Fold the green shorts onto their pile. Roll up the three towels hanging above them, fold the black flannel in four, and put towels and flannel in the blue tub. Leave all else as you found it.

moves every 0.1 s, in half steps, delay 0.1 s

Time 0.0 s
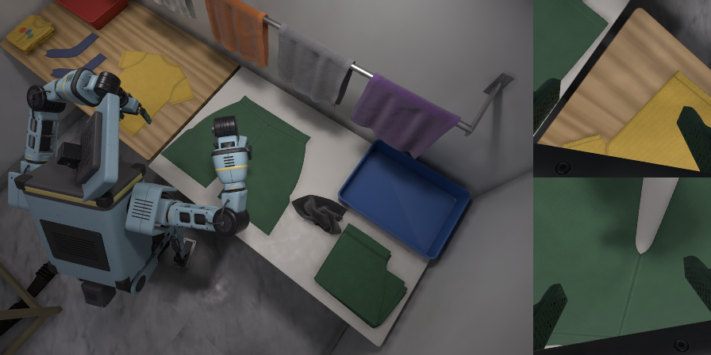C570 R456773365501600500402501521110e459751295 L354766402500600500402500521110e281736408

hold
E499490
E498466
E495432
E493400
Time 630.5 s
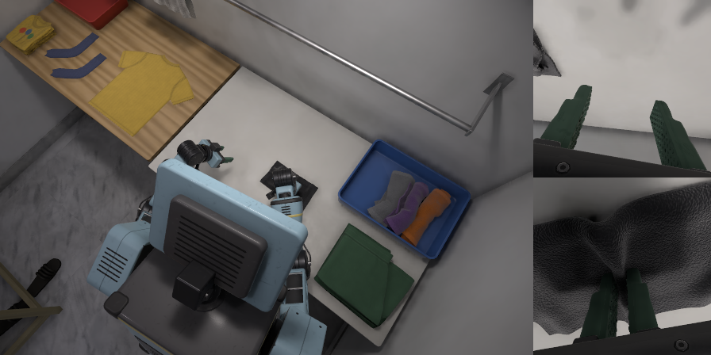C570 R512818349516597521419500559011e512779262 L445788374545582536438500578056e375786308

hold
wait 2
R501502502500502500497
R501502502500502500505
R500504500500500500505
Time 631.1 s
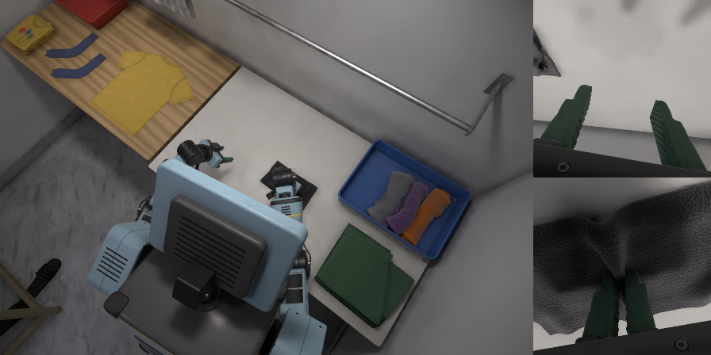C570 R512818349516597521420500560009e512779262 L445788374545582536438500578056e375786308

hold
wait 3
R504484500
R507464501
R508452503
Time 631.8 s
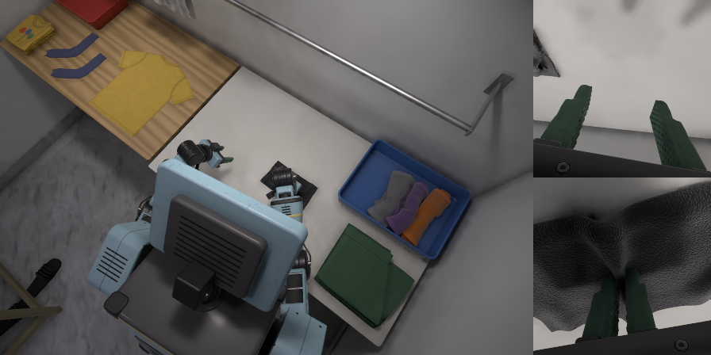C570 R512815349516596521420500559008e512779262 L445789374545582536438500578056e375786308

R505452502
R505452502
R508452503
R513458504502496499500
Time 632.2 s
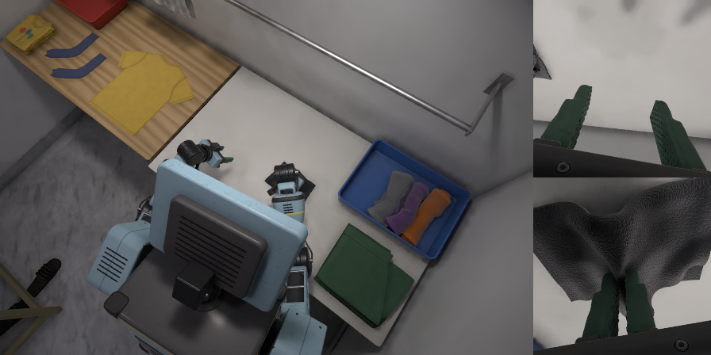C570 R514804349516596521420500559008e513776265 L445788374545582536438500578056e375786308

R522464507503490496500
R526466507504488495500
R524466508506488495500
R524466508506488495500
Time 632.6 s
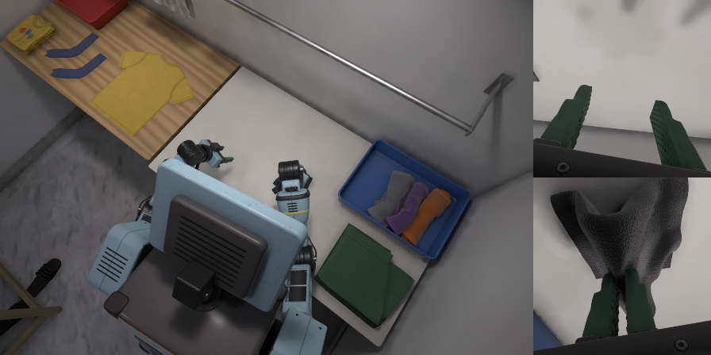C570 R518797350516596525416501554008e516774266 L446788374545582536438500578056e375786308

R524466508504488495500
R524466508505488497500
R526466507506488495500
R530470510505482493500
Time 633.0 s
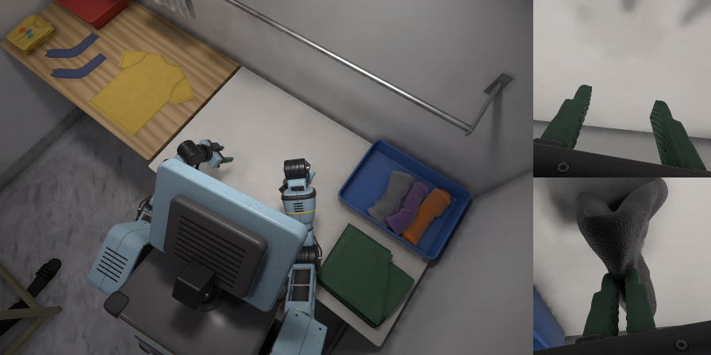C570 R524789352517594530411501546008e521773267 L445788374545582536438500578056e375786308

R533474512506476490500
R537478515506472490500
R537478515505472488500
R537478515505472488500
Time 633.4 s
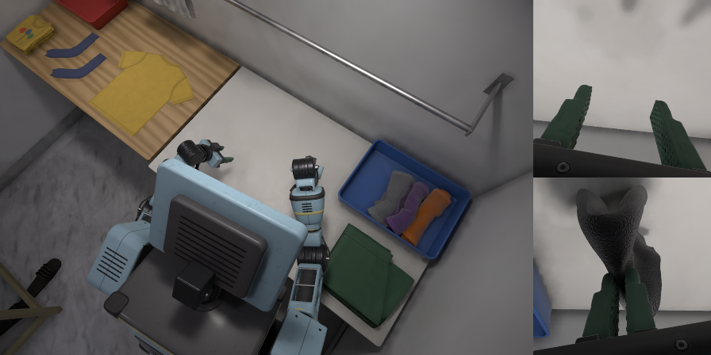C570 R531783355518591537405507530008e527771267 L445788374545582536438500578056e375786308

R535478516505472488500
R534476514506472490500
R534478514506472490500
R536476513507472487500
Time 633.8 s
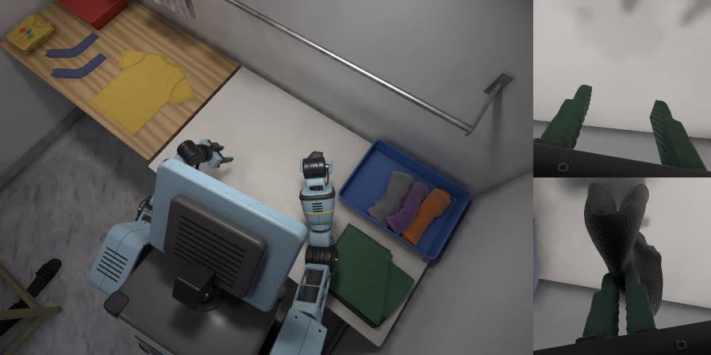C570 R539779358517588544402514510008e534768266 L445788374545582536438500578056e375786308

R533478512505474488500
R520488508504484494500
R506496504
hold
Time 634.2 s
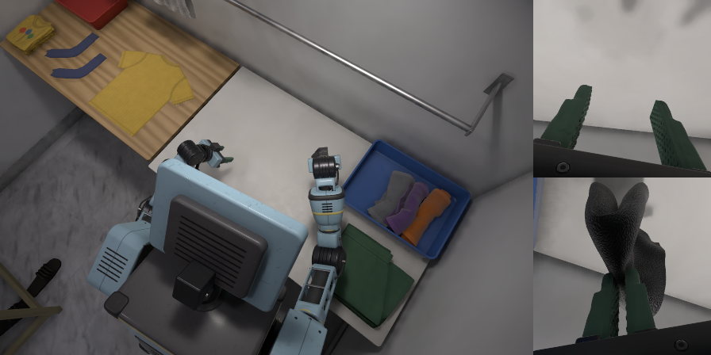C570 R544775360516586549402520496008e539766266 L446788374545582536438500578056e375786308

hold
hold
hold
hold
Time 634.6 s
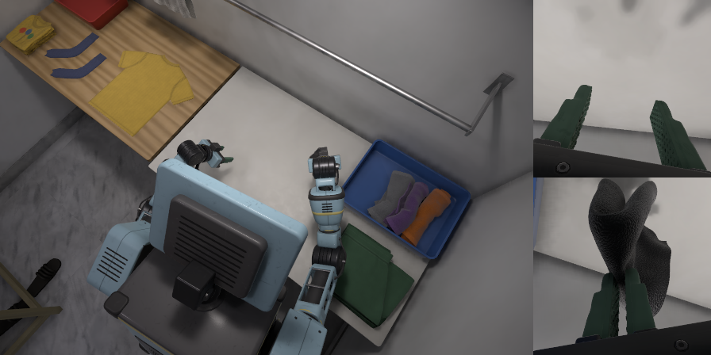C570 R544775360516586549402520497008e539766265 L445788374545582536438500578056e375786308

hold
hold
hold
hold
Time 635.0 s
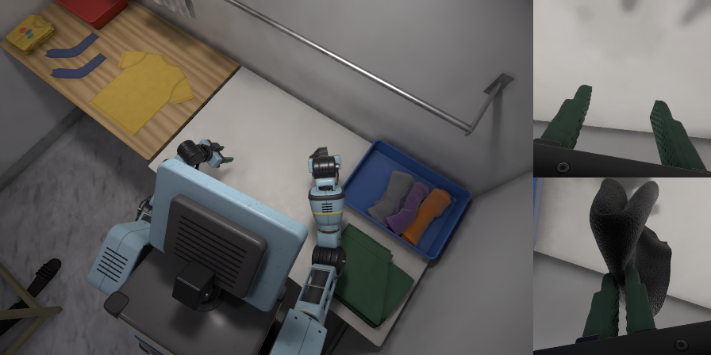C570 R544775360516586549402520497008e539766265 L445788374545582536438500578056e375786308

hold
hold
hold
hold
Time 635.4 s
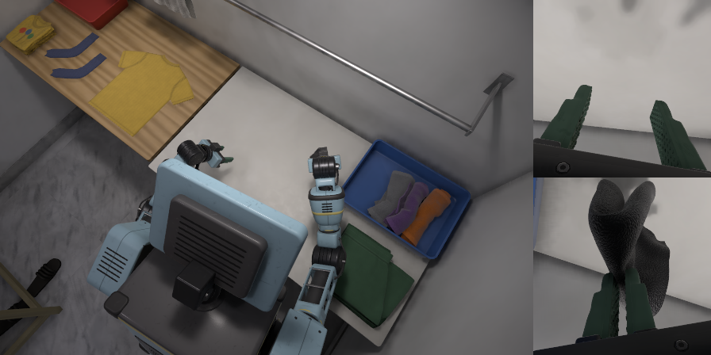C570 R544775360516586549402520497008e539766265 L445788374545582536438500578056e375786308

hold
hold
hold
hold
